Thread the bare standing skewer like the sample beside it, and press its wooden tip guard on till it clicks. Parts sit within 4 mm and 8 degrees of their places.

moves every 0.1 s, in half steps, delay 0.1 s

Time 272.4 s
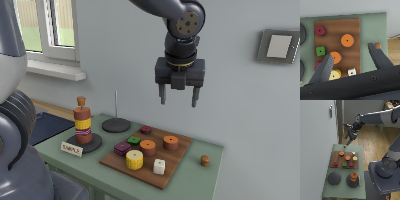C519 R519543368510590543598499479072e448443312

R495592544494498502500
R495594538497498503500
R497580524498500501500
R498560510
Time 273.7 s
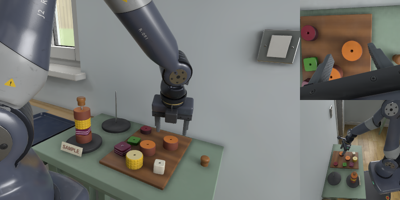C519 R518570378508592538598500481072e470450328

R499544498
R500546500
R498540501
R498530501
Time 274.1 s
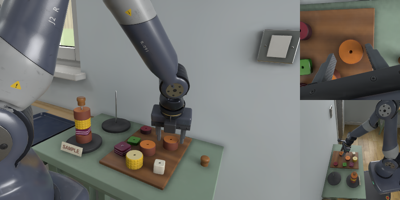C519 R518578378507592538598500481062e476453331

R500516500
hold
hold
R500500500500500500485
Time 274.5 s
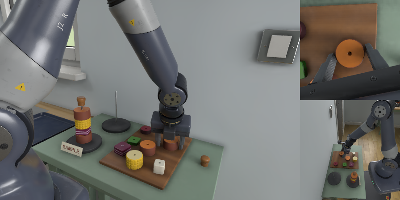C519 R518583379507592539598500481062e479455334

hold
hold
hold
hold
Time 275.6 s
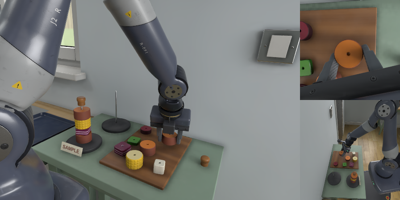C519 R517577379507592538598500482049e475453332

R449430533500474500500
R440426538500470500500
R439424539500468500500
R439426539500468500500
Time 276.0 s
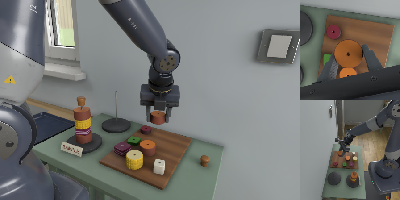C519 R505561386499592539600500502049e462447327

R439432539501468502500
R437440537501466502500
R436452539500468500500
R433462541500470500500
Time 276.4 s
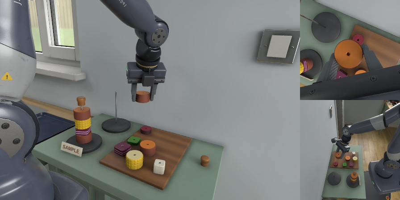C519 R492548394490592537597500526049e452445322

R428472545501472502500
R427484547501474502500
R439494539501480502500
R458500525501486502500
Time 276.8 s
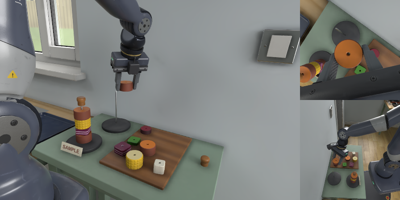C519 R477543404483592535589500545049e449444323

R478502511501492502500
hold
hold
hold
hold
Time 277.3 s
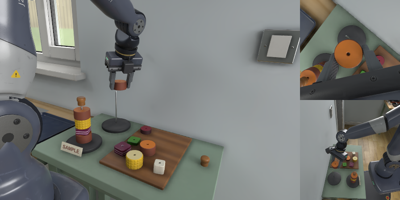C519 R472543406481592534587500549049e448444324

R500498494
R501498489
hold
hold
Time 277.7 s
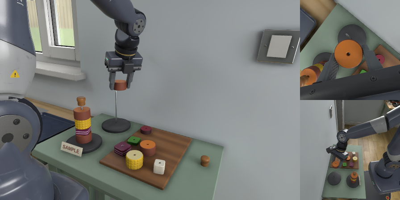C519 R473543405481592534587500549049e448444323

hold
R490502519
R480506538
R478506545
R481504537
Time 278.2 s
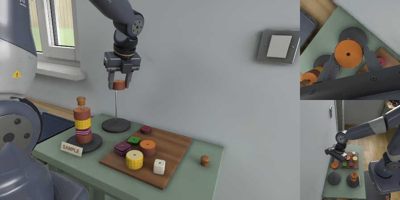C519 R470544409481592534587500549049e449445326

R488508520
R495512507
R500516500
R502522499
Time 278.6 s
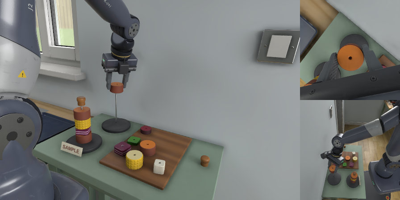C519 R468546414481592534587500549050e449446330

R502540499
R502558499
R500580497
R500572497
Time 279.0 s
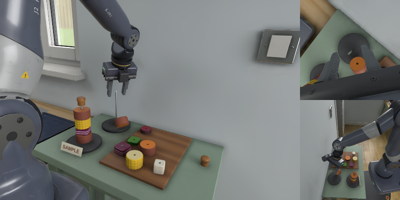C519 R468554414481592534587500549047e452447335

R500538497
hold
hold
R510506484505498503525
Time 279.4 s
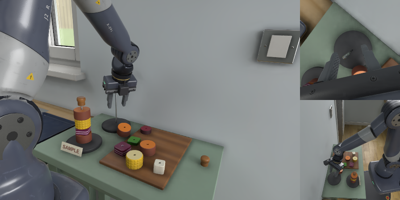C519 R468564414481592534587500549047e454450341

R520514468511494507500
R528518453516490510500
R532524442520488514500
R535526436521486516500
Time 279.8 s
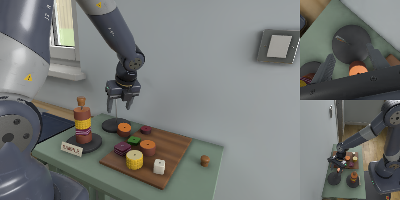C519 R471566409475588540585500553070e458450339

R533524440522486513500
R525518452516490510500
R518514466511492507500
R509508482
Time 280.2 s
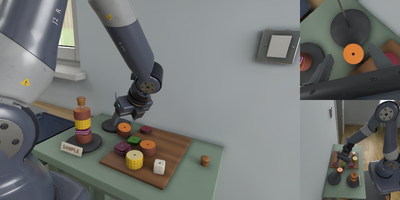C519 R478571396462578550580500560072e470453337

R502502493501498502500
hold
hold
R498514507
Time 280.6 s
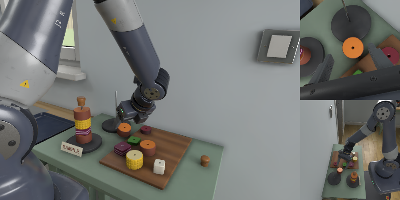C519 R479572394460576551579500561072e472454337

R497528515500500500490
R494536518
R491538518
R490534513
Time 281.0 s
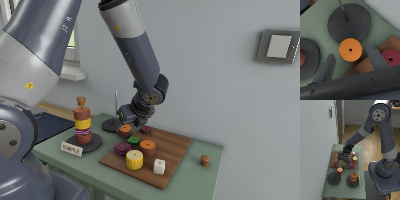C519 R479577397460576551579500562062e475457342

R492528509
R495516504
hold
hold
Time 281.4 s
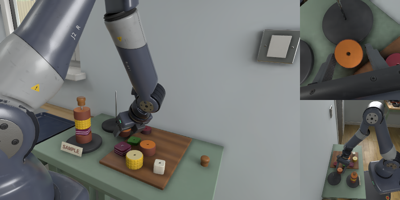C519 R477583399460576551579500561062e478461347

R500498500500500500485
hold
hold
hold
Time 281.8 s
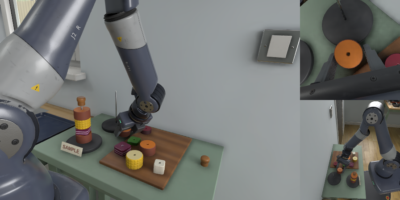C519 R477583399460576551579500561050e478461347

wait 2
R498478494
R495456491
R490432495497502497500
R490416503493504495500
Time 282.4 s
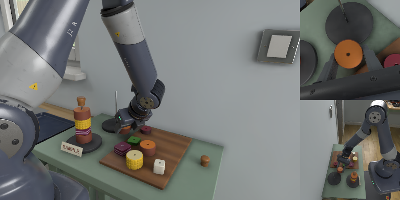C519 R477579399460576551579500561049e475458344

R488404510491506492500
R486402514491506492500
R484406519488508492500
R484412527485510492500
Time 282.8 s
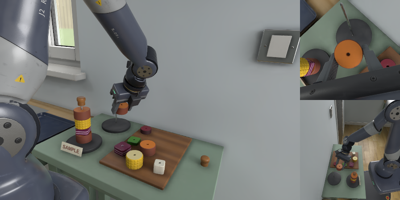C519 R474557401467582547582500558049e455446328

R479430544482510489500
R476452555481512487500
R479478552484510490500
R486496539489508493500
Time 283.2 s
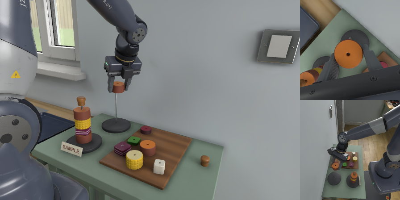C519 R470544409477589538585500552049e449445326

R493502522495504497500
hold
R502500499
hold
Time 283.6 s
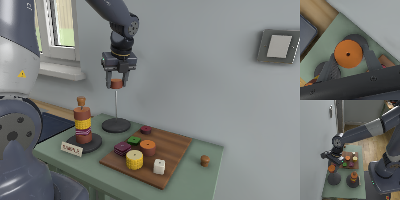C519 R468544414481592534587500549049e449446329

hold
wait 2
R500498497
hold
hold
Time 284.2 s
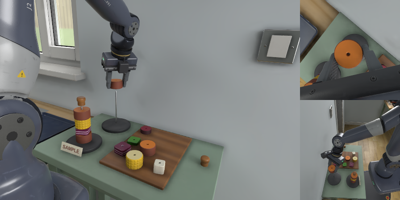C519 R468544414481592534587500549049e449445329

R502500499
hold
R502502499
R501508502
R501514502
R500520500
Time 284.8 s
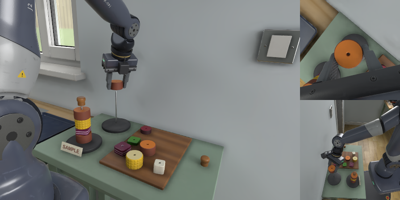C519 R468546414481592534587500549049e449446330

R499532498
R502548499
R502568499
R502588499
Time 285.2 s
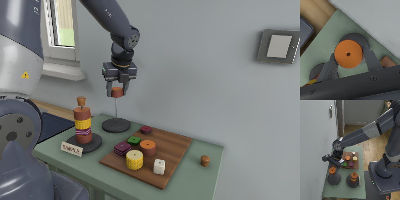C519 R468554414481592534587500549049e451447334

R502600499
R502598499
R502582499
R502558499
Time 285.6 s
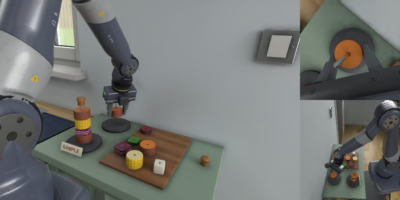C519 R468575414481592534587500549049e457453347

R500534497500500500516
hold
R500502497
hold
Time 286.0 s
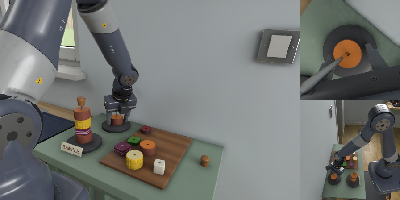C519 R468581415481592535587500549065e460457352

hold
hold
R504482483
R513462468
R524438454
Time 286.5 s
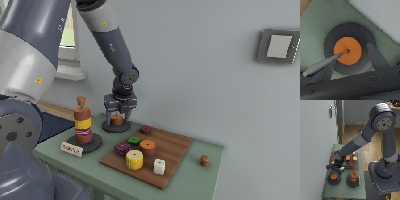C519 R469579412481592534587500549065e460456351

R529428439500498500491
R530436427500492500500
R526454420497484500500
R522474418497474500500
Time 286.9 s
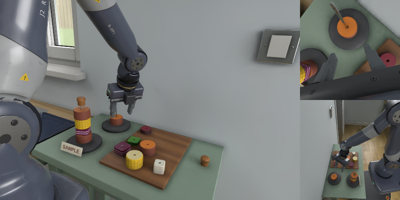C519 R475566399479592534585500553056e457448335

R517490418499464498500
R515500422499462498500
R512508427497464500500
R513516429497468500500
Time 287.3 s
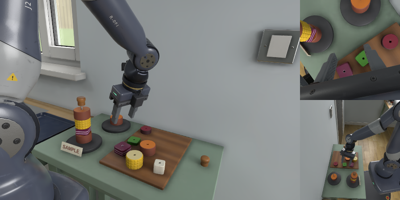C519 R479563382473592527569499572056e456446326

R513522432498476501500
R510528444
R508530459499496498500
R503518479
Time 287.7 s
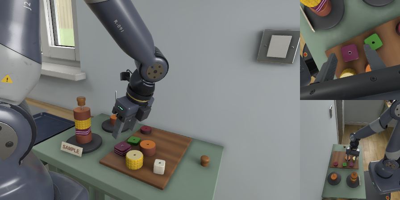C519 R481569368469592523558500581056e461447325

R502506493
hold
R500500500
hold
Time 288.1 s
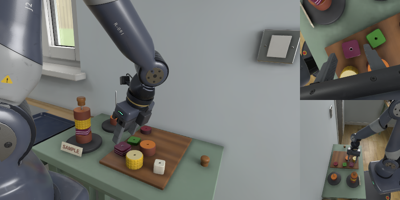C519 R482570367469592522558500581056e461447325

hold
R500516500
R498532501500498500496
R497542503
R497542503
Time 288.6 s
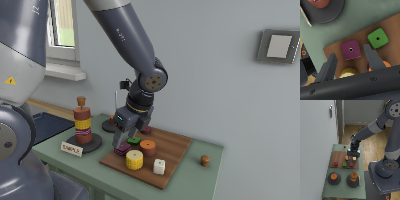C519 R481576368469592522557500582052e466449329

R498538501
R498530501
R497518500
R499506498500500500500
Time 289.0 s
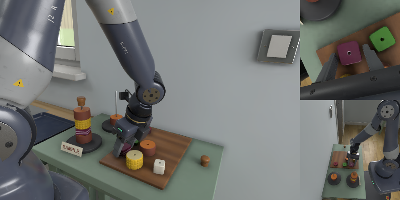C519 R481583368469592522558500582052e471452333

hold
R500500500500500500485
hold
hold
hold
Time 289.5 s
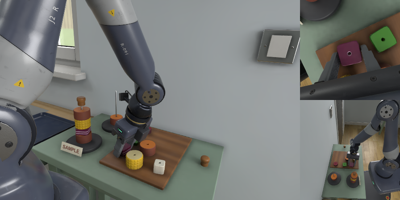C519 R481583368469592522557500582040e471452333

hold
R500500500500500500497
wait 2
R497476497
R495448497
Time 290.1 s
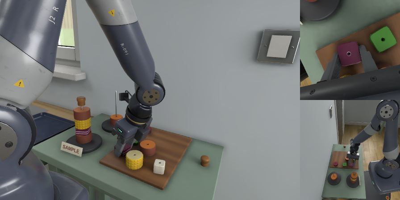C519 R481582368469592522557500582039e471452333

R489424509500502500500
R485412526500506500500
R480412548500516500500
R478420566501524502500
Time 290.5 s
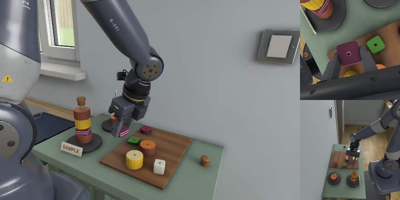C519 R478566371470593523560500580039e458446325

R474426577501528502500
R473428583501528502500
R476438589501528502500
R478452595501528502500
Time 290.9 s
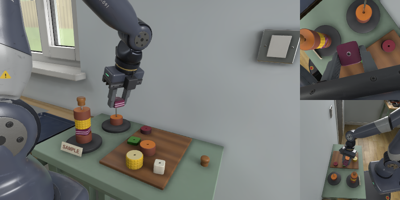C519 R473550388475593528575500566039e448444319

R481470598501524502500
R482484596503520500500
R488494578503516500500
R494500555501510502500
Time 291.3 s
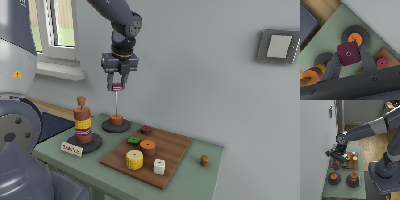C519 R468544411480592533586500551039e449445327

R498500528500506500500
R499500508
hold
hold
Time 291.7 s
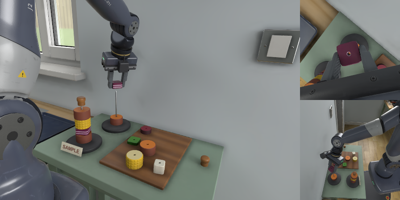C519 R468544414481593533587500549039e449446330

R500504497
R500512497
R500518497
R502524499
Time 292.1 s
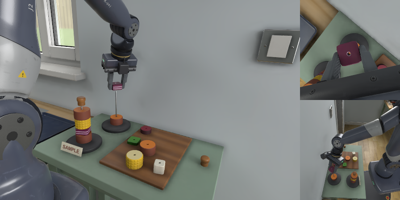C519 R468546414481593533587500549039e449446330

R502534499
R502546499
R500564497
R500578497
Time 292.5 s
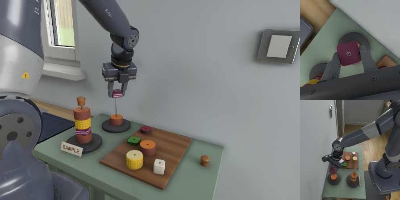C519 R468555414481592533587500549039e451447334

R502580499
R502572499
R500554497
R500536497500500500516
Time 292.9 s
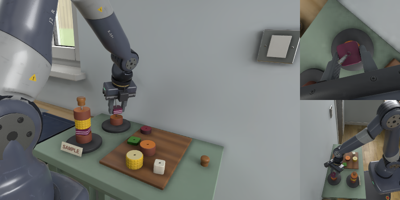C519 R468571414481592533587500549039e456452344

R500516497
hold
hold
hold
